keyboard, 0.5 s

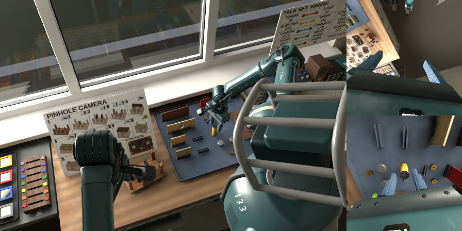R 173 1151 884, -1 100 1, -56 -1 83, 42. L -140 659 299, 0 100 0, -28 0 -96, 110. Base. Camera 1226, -1 77 63, 100 2 0

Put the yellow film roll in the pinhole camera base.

R> f6 x40
